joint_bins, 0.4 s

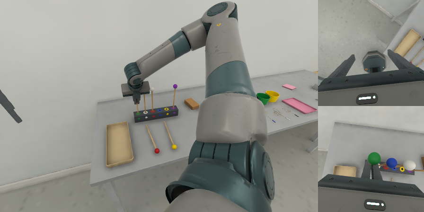R joints -33 121 15 121 68 -60 100, 565 -525 136, 37 -33 -87, -66 -75 0, 6. L joints 113 12 -90 81 112 -98 71, 602 -12 321, 0 0 -100, 0 -100 0, 128. Torso joints 642. Camera 104 -74 581, 45 -66 -60, -83 -56 0

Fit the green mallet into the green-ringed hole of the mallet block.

122 128 129 128 123 130 133 0 128 128 128 128 128 128 128 255 128
